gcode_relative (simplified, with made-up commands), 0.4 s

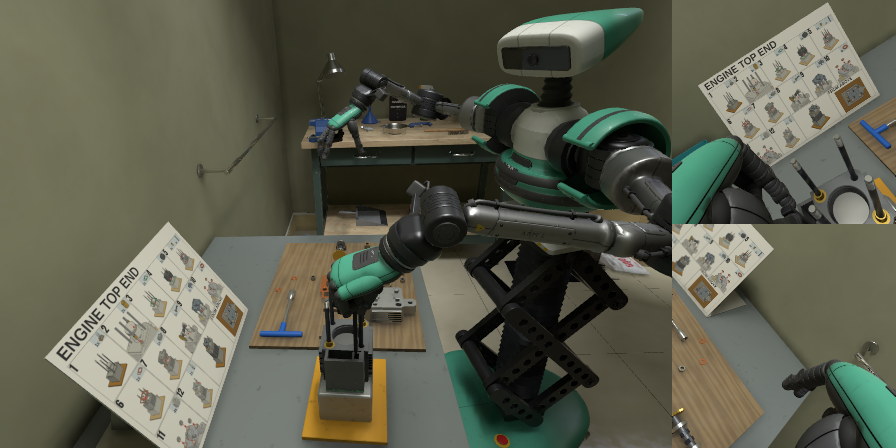R 507 -245 321, 0 1 -100, 98 17 1, 96, tips 15 -13 123, 23 104 125, 6 106 125, -10 40 66, -22 39 59. L 581 386 254, 1 -18 -98, -98 21 -5, 0, tips 16 -37 124, 16 -55 126, 6 -45 65, -10 -42 57, -22 -41 52. Base. Camera 656 871 646, -10 -89 -44, -99 13 -4

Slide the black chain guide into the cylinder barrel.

T2 G91 G1 X-0.7 Y0.1 Z-5.0 A0.1 B0.5 C0.0 S0.0
